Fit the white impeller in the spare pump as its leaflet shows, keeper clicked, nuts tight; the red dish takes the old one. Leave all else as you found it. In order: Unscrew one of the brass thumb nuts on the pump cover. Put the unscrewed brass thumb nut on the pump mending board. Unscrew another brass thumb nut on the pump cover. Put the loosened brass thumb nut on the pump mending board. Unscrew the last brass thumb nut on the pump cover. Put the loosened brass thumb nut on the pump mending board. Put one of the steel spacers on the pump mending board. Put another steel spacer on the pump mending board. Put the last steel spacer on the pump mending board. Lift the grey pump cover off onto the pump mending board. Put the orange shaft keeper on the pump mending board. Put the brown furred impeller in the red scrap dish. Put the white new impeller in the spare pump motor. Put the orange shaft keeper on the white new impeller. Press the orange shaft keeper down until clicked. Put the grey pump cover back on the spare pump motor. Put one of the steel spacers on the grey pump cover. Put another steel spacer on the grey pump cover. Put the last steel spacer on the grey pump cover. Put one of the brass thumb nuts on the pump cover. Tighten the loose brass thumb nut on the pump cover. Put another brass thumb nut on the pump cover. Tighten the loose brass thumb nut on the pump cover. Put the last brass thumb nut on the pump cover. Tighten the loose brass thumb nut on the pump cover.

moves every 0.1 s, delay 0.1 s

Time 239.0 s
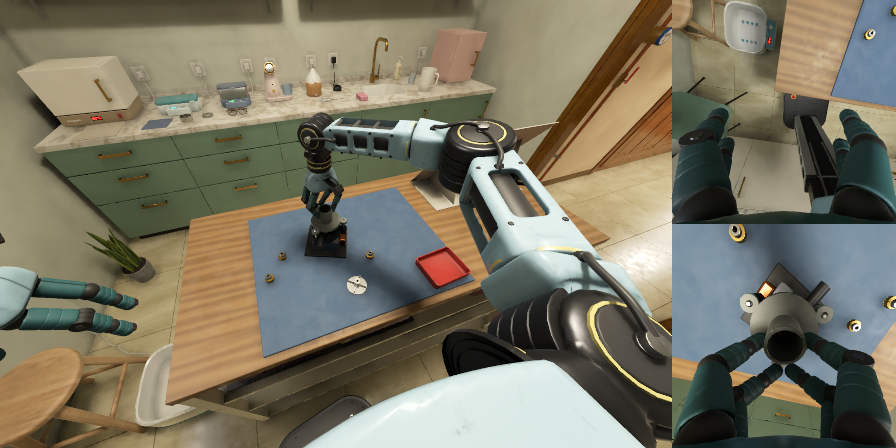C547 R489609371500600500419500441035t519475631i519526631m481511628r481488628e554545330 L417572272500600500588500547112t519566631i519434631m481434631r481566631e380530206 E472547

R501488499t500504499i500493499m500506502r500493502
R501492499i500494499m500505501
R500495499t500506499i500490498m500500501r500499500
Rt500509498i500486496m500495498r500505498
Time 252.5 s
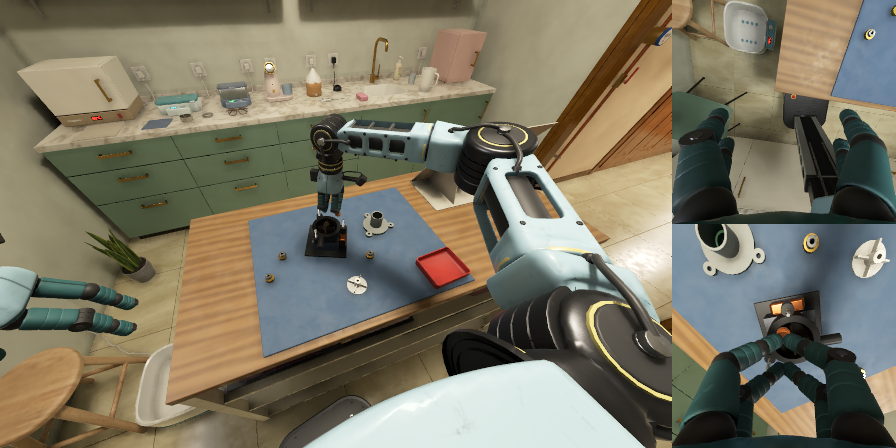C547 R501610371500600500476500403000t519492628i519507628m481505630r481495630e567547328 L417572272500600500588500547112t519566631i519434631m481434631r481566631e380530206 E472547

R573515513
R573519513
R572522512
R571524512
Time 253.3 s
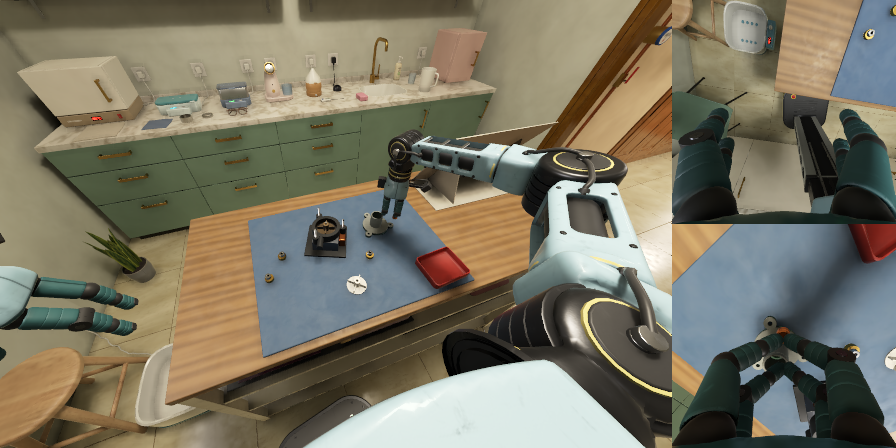C547 R548625380500600500476500403000t519492628i519507628m481505630r481495630e590553317 L416572272500600500588500547112t519566631i519434631m481434631r481566631e379530206 E472547

R533533505
R521530503
R510523501e495503504
R504518499
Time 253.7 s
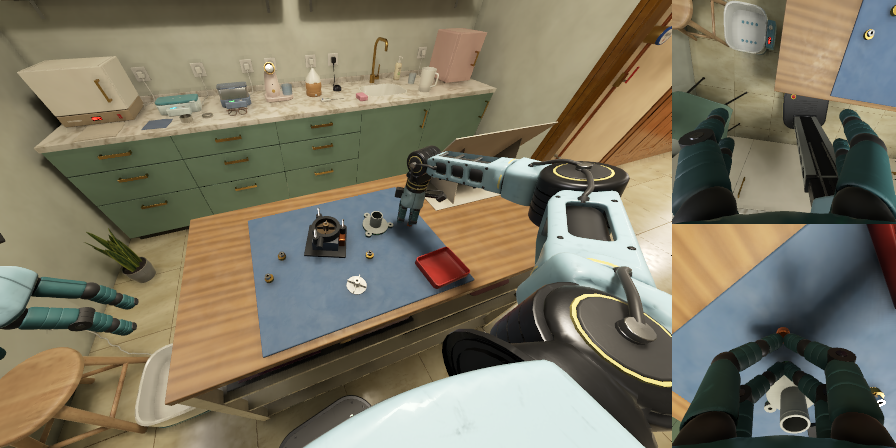C547 R559636382500600499476499403000t519492628i519507628m481505630r481495630e590556317 L416572272500600500588500547112t519566631i519434631m481434631r481566631e379530206 E472547

R501511499
R500508499
R500509499
hold
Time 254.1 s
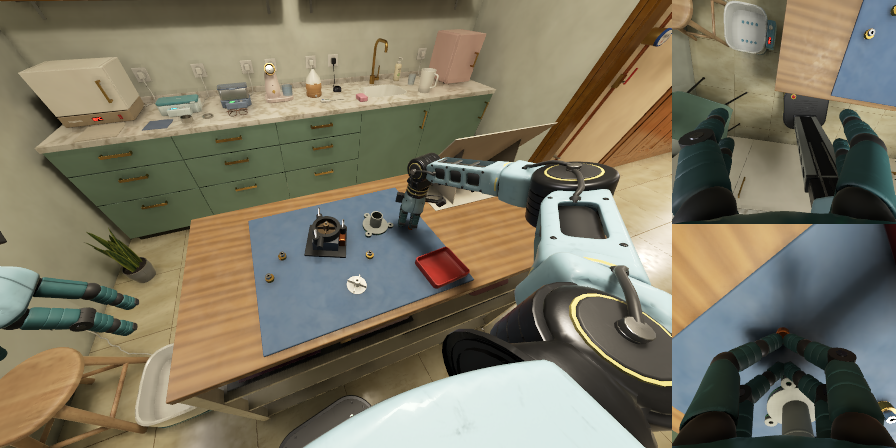C547 R560639383501600501476501403000t519491628i519507628m481505630r481495630e589556319 L417572272500600500588500547112t519566631i519434631m481434631r481566631e380530207 E472547

hold
R500505499
R500502499
R500499499
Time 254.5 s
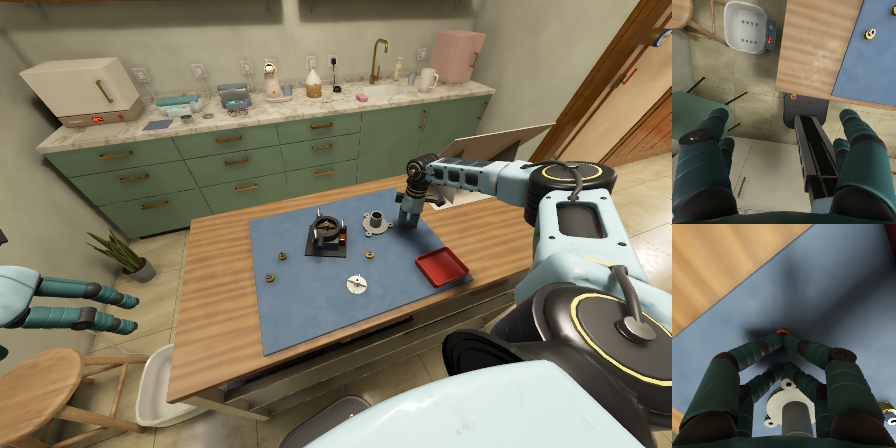C547 R560639383501600500476501403000t519491628i519507628m481505630r481495630e589556319 L416572273500600500588500547112t519566631i519434631m481434631r481566631e380530207 E472547

R500498499
R500497499
hold
hold
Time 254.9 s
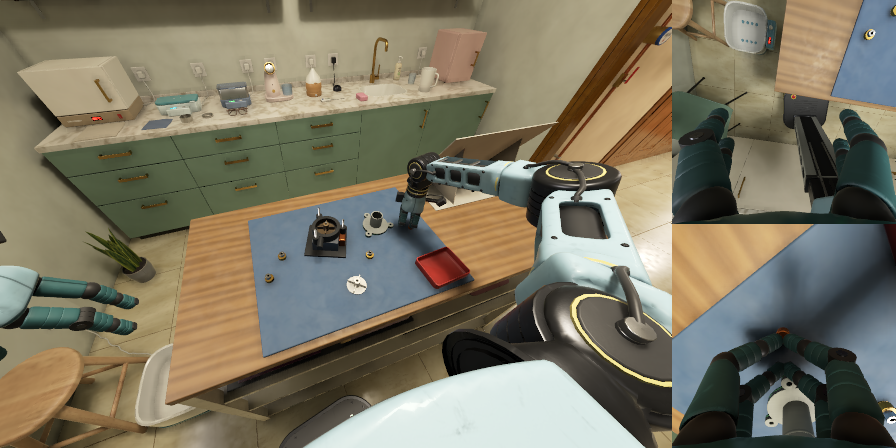C547 R560638382501600500476500403000t519491628i519507628m481505630r481495630e590556317 L416572272500600500588500547112t519566631i519434631m481434631r481566631e379530206 E472547

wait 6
R499499499
hold
hold
R500499498500499500500t500510496i500483491m500477486r500522486
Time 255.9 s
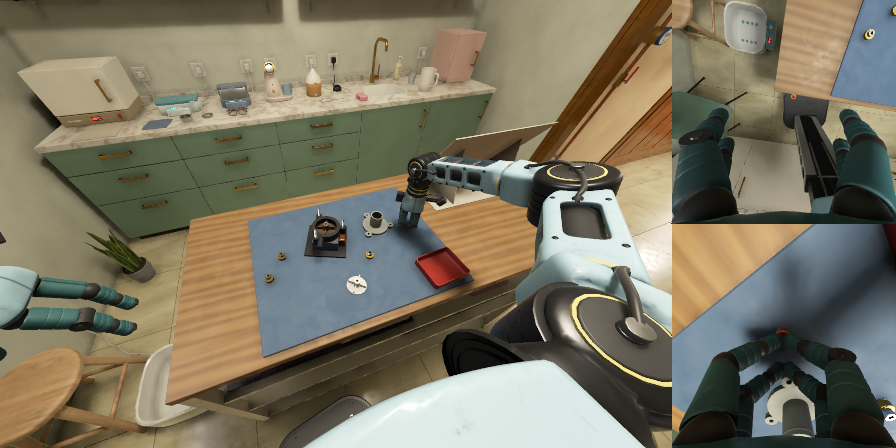C547 R559638382500600500476500403000t519491628i519507628m481505630r481495630e590556317 L417572272500600500588500547112t519566631i519434631m481434631r481566631e379530206 E472547

Rt500501499i500495497m500492494r500508494
Rt500492502i500509502m500509500r500491500
Rt500489503i500514503m500515501r500485501
Rt500488503i500516504
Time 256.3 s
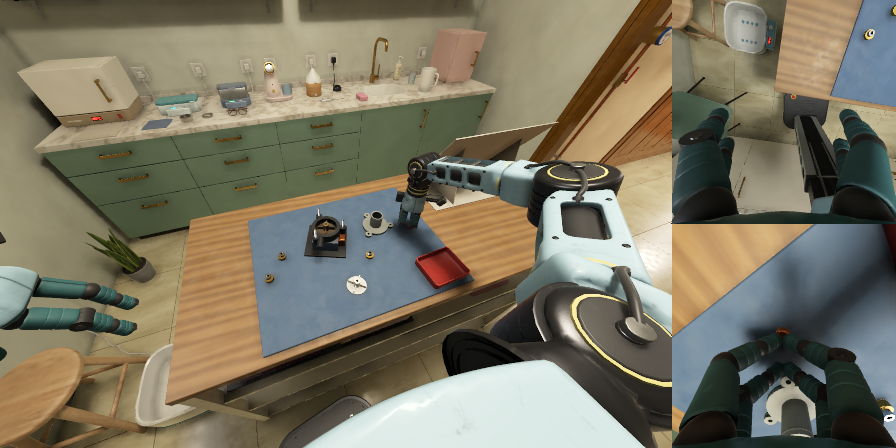C547 R559638382500600500477500403005t519488629i519509628m481508630r481492629e590556317 L417572272500600500588500547112t519566631i519434631m481434631r481566631e379530206 E472547

Rt500494501i500510502m500510501
R500496499t500498500i500504501
R500492499
R499490499500501500500
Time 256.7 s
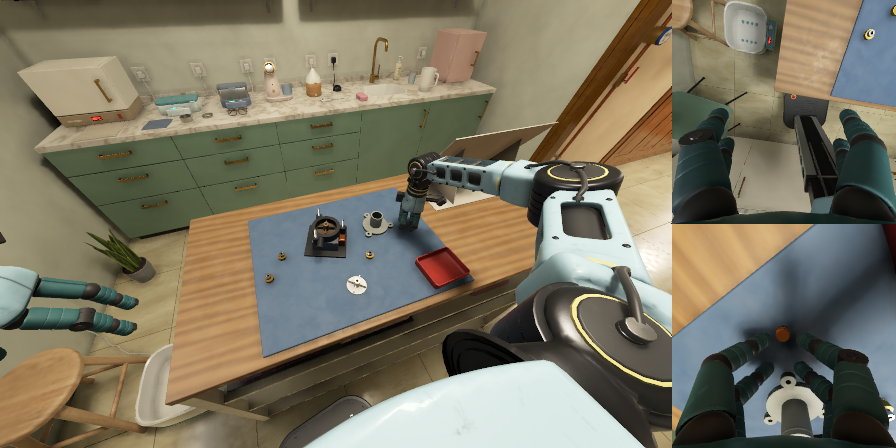C547 R559638382500600500477500403025t519479631i519521631m481520631r481480631e590556317 L417572272500600500588500547112t519566631i519434631m481434631r481566631e379530206 E472547

R500490499
R500492499
R500494499
hold
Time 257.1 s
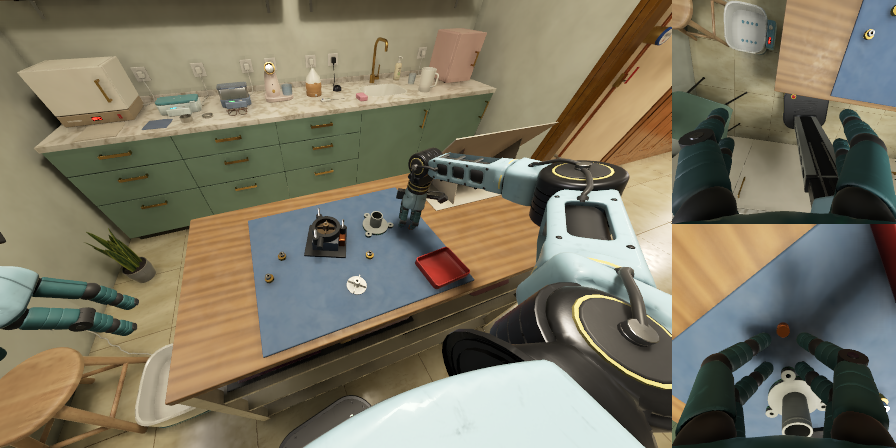C547 R559635382500600500476500403026t519479631i519521631m481520631r481480631e591555317 L417572272500600500588500547112t519566631i519434631m481434631r481566631e379530206 E472547

hold
R500498499
hold
hold
hold
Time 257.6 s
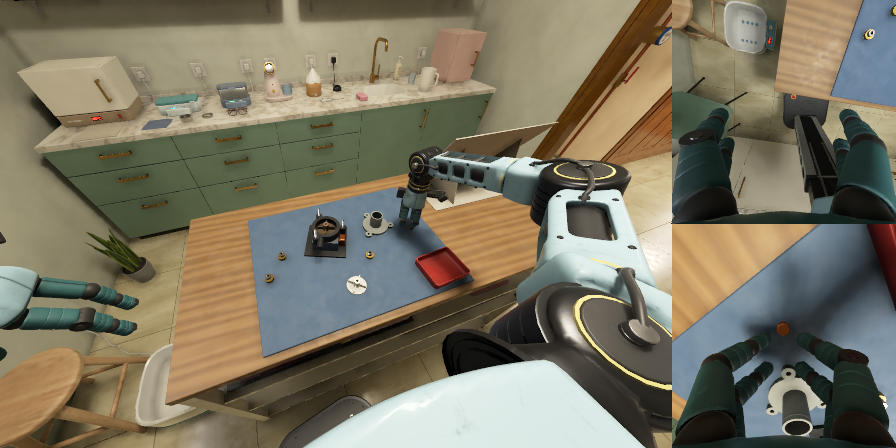C547 R559634382500600500476500403026t519479631i519521631m481520631r481480631e591555317 L417572272500600500588500547112t519566631i519434631m481434631r481566631e379530206 E472547

R499494498m500501500r500499500
R497488498
R490479496501500501500
R480471495501500502500
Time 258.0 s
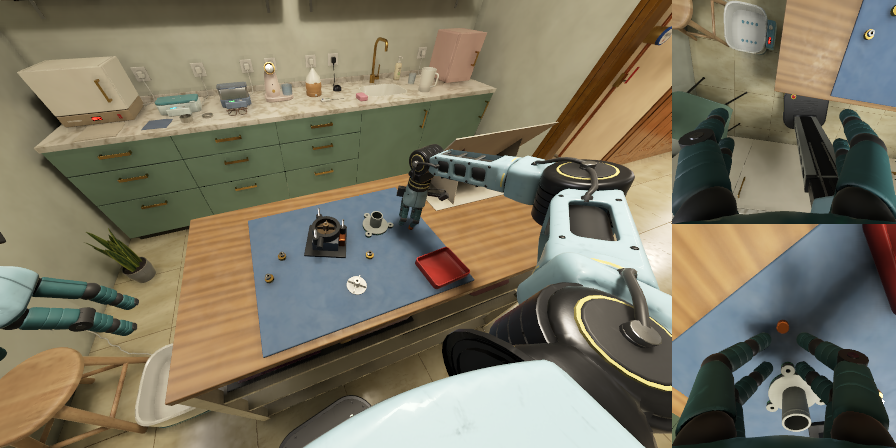C547 R558631382500600500476500403026t519479631i519521631m481521631r481479631e591554316 L416572272500600500588500547112t519566631i519434631m481434631r481566631e379530206 E472547

R465466492501500504500
R452465489501500506500
R441467486502500508500
R434470485502500510500
